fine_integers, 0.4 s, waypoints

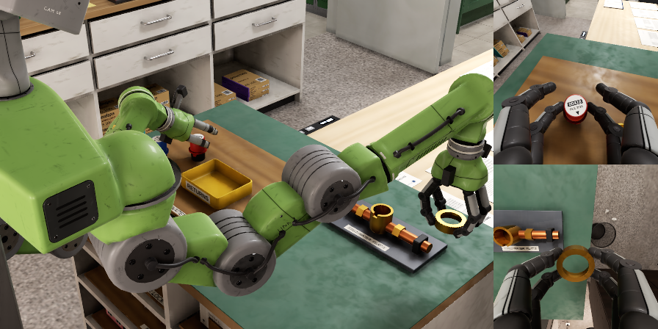R 652 -380 994, 0 0 -100, 0 -100 0, 37, tips 19 -27 146, 18 26 146, -18 26 146, -18 -26 146. L 614 289 936, 78 14 -61, 18 -98 1, 60, tips 18 38 147, 18 -38 147, -18 -24 150, -18 24 150. Base. Camera -314 -815 1727, 60 61 -52, 71 -71 -1
65248,-38042,99406,-31392,53,25,3691,1889,-2659,14563,1842,2632,14599,-1842,2602,14586,-1842,-2644,14573,61373,28917,93559,-27475,-2472,-13442,5981,1841,3788,14688,1842,-3793,14671,-1842,-2442,15036,-1842,2417,15036,0,0,0

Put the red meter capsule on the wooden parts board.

65217,-38050,99467,-31391,50,12,2231,1823,-670,13864,2342,-368,13399,-1342,-298,13386,-1342,256,13373,61339,28939,93527,-27481,-2478,-13424,6509,1840,4099,14688,1842,-4099,14671,-1842,-2803,14965,-1842,2779,15018,-6,3,1
